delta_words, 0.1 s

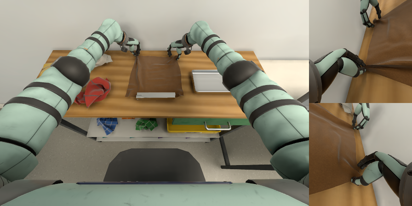R 111 491 565, -2 100 1, -77 -2 64, 36, tips 13 15 104, 18 63 105, 3 64 105. L -107 484 576, 2 100 2, -72 3 -70, 0, tips 12 -36 103, 18 -47 105, 3 -46 104. Base. Head 0 55. Camera 1355, 0 88 47, 100 0 0

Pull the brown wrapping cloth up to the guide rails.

R down 3 near 1 tipaway 0 open 1t500499500i500500500m500500500 L right 0t501490496i499507497m500501499 B500500500 E499500
